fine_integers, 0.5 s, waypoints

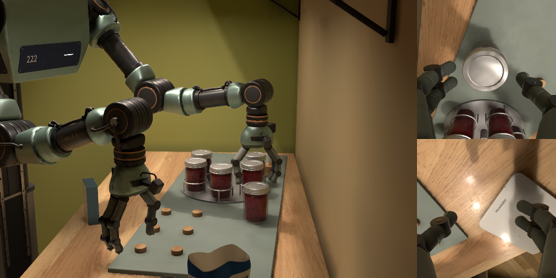R 552 -285 158, -1 0 -100, -21 -98 0, 78, tips 0 -48 145, 12 47 147, -12 47 146. L 607 237 137, 0 0 -100, -77 -64 0, 79, tips 0 48 146, 12 -47 146, -12 -47 147. Base. Camera 1126 -1121 587, -43 87 -23, 90 44 -1
55209,-28455,15847,-31207,3365,91,7759,0,-4792,14518,1152,4689,14653,-1151,4665,14644,60673,23701,13690,28383,-13370,-29,7873,0,4844,14572,1152,-4741,14637,-1151,-4737,14679,0,0,0

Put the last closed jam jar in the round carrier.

55236,-28455,15867,-31292,3326,-55,7795,0,-4815,14516,1152,4738,14650,-1151,4585,14643,60496,23989,11685,28424,-13413,20,7902,0,4876,14571,1151,-4779,14636,-1152,-4859,14693,1,-10,-5
